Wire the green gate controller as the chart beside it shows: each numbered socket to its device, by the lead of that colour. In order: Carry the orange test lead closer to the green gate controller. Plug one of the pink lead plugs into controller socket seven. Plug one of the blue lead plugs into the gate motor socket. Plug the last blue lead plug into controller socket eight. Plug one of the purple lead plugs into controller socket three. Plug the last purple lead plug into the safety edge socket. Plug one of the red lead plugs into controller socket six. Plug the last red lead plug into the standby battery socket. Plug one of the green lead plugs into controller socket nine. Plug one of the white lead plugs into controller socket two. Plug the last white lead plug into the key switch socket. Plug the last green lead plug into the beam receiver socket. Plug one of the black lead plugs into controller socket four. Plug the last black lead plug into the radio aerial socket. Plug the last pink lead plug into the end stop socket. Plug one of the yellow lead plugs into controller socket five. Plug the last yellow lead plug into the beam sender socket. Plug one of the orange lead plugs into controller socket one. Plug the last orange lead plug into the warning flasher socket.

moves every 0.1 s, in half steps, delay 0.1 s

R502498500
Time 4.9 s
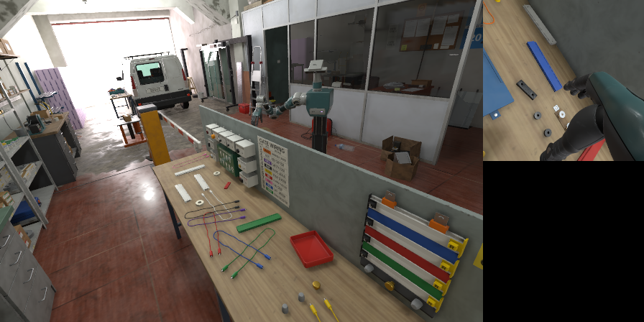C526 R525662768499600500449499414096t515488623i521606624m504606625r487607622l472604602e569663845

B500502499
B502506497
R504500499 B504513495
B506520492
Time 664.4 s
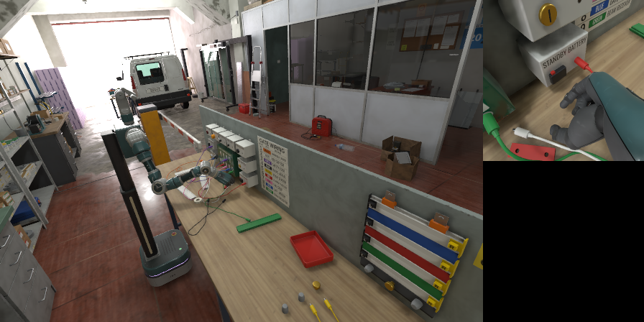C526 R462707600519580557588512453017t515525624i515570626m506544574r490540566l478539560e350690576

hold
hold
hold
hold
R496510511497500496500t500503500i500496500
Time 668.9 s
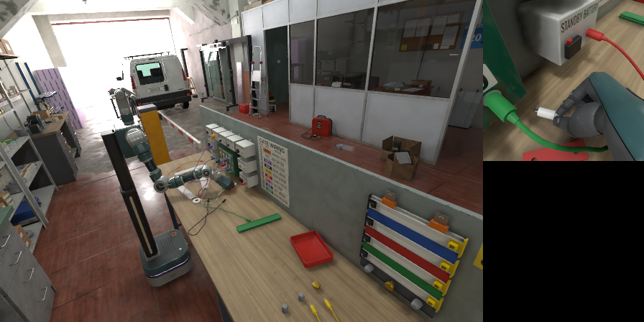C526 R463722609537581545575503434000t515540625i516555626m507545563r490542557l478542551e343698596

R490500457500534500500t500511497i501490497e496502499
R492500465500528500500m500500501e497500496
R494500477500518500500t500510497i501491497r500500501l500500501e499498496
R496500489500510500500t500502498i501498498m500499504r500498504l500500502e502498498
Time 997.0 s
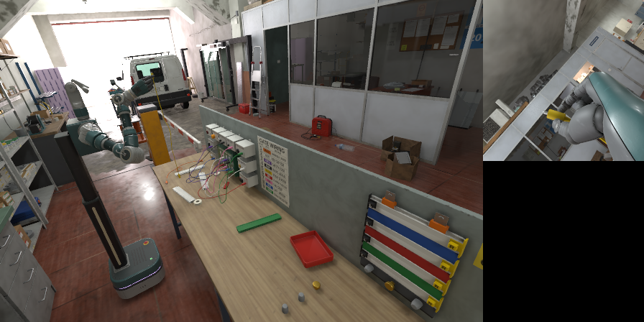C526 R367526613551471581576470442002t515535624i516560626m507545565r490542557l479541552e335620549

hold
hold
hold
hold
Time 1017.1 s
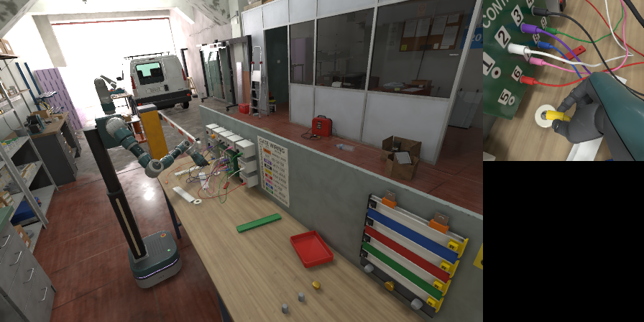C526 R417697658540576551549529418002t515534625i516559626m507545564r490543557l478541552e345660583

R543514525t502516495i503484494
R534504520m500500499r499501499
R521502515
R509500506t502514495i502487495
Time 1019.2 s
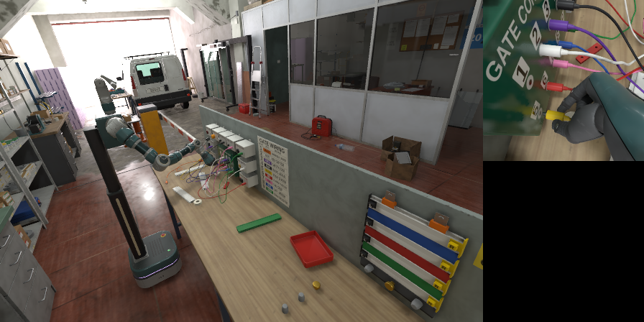C526 R433701665543577547540530413003t515534625i516559626m507545564r490542557l478542552e351659599

R503498506
hold
Rt503511497i502489496
R500498502t503512497i502488496r500501499
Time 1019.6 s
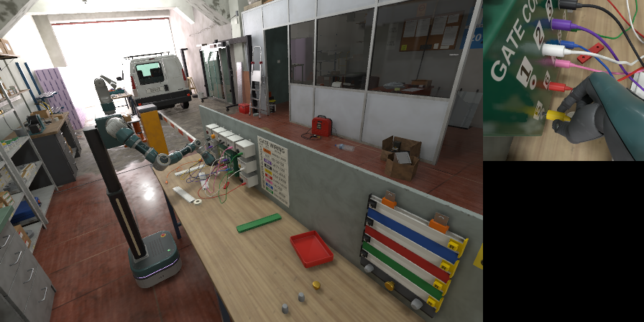C526 R433701666543577547540530413003t515534625i516559626m507545564r490542557l478542552e351658600

Rt503514495i502487495m500500499l501500499
Rt503518494i502483494
R500498502t503522492i503479492
R502498502t504522492i504478491
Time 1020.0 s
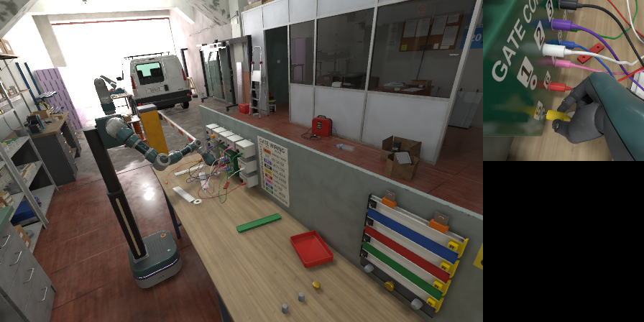C526 R434701666543577547540530413002t515534625i516559626m507545563r490543556l478542551e351658601

R503498504
R503498504
R503498504
R503498504
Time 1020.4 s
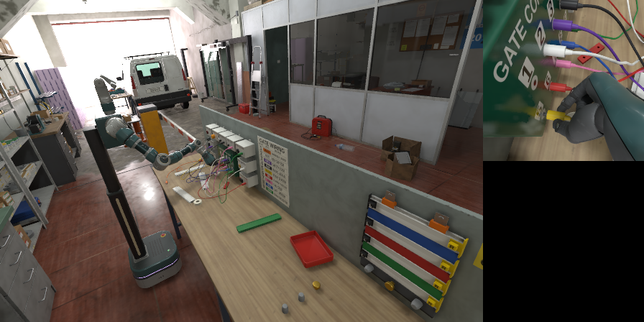C526 R434701666543577547540530413002t515535624i517559626m507545563r490543556l478542551e351658601

hold
R501498504
hold
hold
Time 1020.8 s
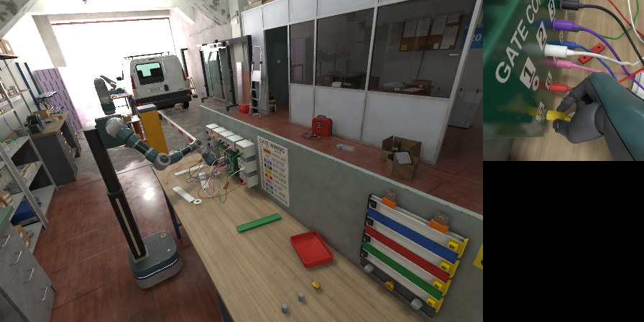C526 R434701666543577546540529413002t514535624i517559626m507545563r490543556l478542551e352658601

R503498506
R505498507t506522491
R505498507
R505496507
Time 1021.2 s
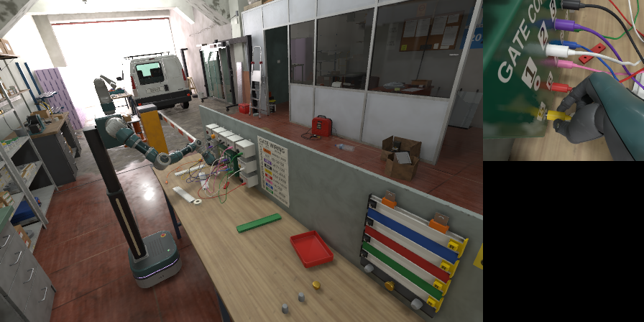C526 R435702666543577546540529413001t514535624i517559626m507545563r490543556l478542551e352658602

R505496507
hold
hold
R503498506t504511497i501488496
R501498504t500500501i500499500
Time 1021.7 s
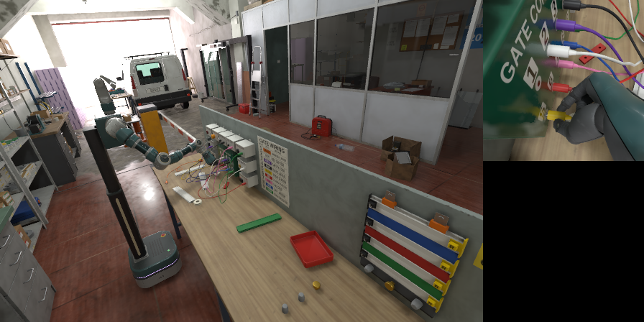C526 R435701667543577546540529413001t514535624i517559626m507545563r490543556l478542551e352658602

Rt500499500i500501500
R498500502500498500500t500499500i500502500
R483504495500490498500t501499499
R468510490500482498500t501498499i500502499e490504455
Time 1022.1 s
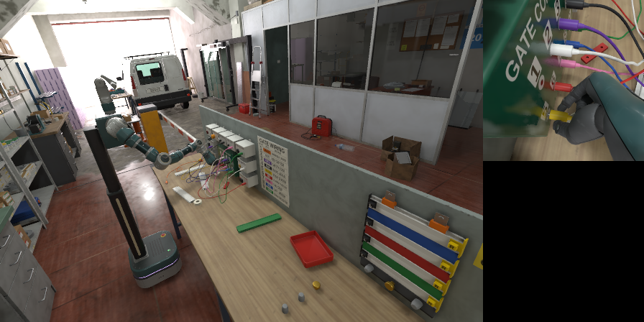C526 R435702667543577547542529414005t513533624i516562626m507545563r490543556l478542551e352658602

R470520491500486498500t501495500i500505499m500498503r500498503l500500502
R484524501500494500500i499504499m500498505r500499503l500499503
R493518507m499499509r500498507l501498506
Ri499500500m499500506r500499505l501498505
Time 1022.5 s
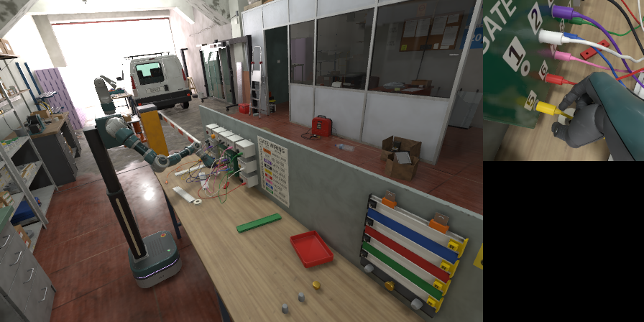C526 R431706666539577550548529417010t514529624i516566625m507543567r490542559l478541553e350659597

Rm500500502r500500504l500500503
Rt501500500m500500502r500500502l500500502
Rr500500502l500500502
hold
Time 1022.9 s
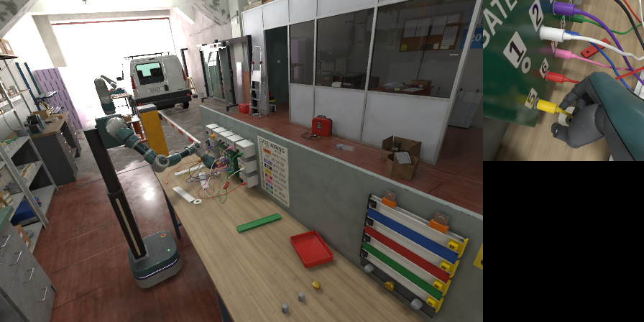C526 R431706666539577550548529417011t515528624i515566625m506543572r490541564l478540558e350659597

Rt500501500i500499500m500501502r500499502
Rt500505500i500495500
hold
Rt500504500i500495500
Rt500504500i501495500
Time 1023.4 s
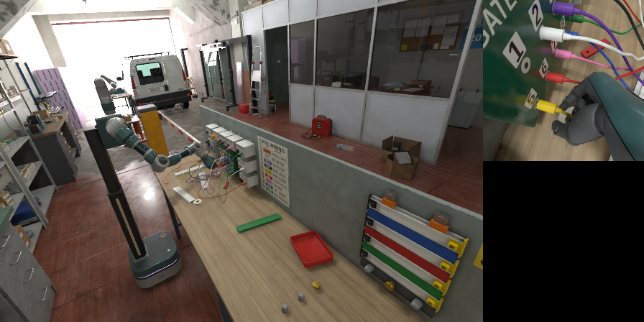C526 R431706666539577550548529417005t515533624i515562625m506544574r490540566l478539559e350659597

Rt500504500i501495500
Rt500504500i501495500
Rt500504500i501495500
Rt499504500i500495500
